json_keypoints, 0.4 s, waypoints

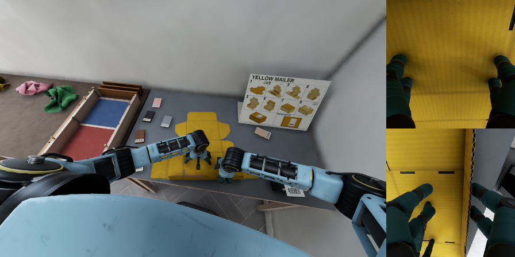R 344 -62 869, 10 2 -100, -96 -26 -10, 46, tips 19 -31 131, 19 31 131, -19 32 132, -19 -31 131. L 389 72 815, 0 0 -100, -23 97 0, 112, tips 18 66 131, 19 -67 131, -19 -66 131, -19 66 131. Base. Camera 118 19 1548, 52 15 -84, 28 -96 0
{"right": {"points": [332.1, -64.7, 988.9, 375.4, -53.3, 872.7, 311.9, -70.7, 866.2], "thumb": [18.6, -31.0, 131.2], "index": [18.6, 31.3, 131.5], "middle": [-18.6, 31.8, 131.5], "ring": [-18.6, -31.1, 130.9]}, "left": {"points": [389.3, 71.9, 934.9, 374.2, 135.8, 814.8, 404.3, 7.6, 815.0], "thumb": [18.3, 65.7, 131.0], "index": [18.6, -66.5, 131.1], "middle": [-18.6, -65.9, 130.9], "ring": [-18.6, 65.6, 131.1]}, "base": [0.0, 0.0, 0.000]}

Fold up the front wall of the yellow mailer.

{"right": {"points": [388.3, -49.4, 966.4, 419.0, -41.1, 846.7, 359.6, -57.2, 846.1], "thumb": [18.6, -31.2, 131.2], "index": [18.6, 26.0, 130.4], "middle": [-18.6, 25.9, 130.4], "ring": [-18.6, -31.8, 130.8]}, "left": {"points": [388.0, 72.7, 930.3, 372.8, 136.6, 810.2, 402.0, 8.2, 810.3], "thumb": [18.8, 65.2, 131.2], "index": [18.6, -63.3, 131.5], "middle": [-18.6, -63.7, 131.8], "ring": [-18.6, 62.3, 132.1]}, "base": [-0.1, -0.2, 0.000]}
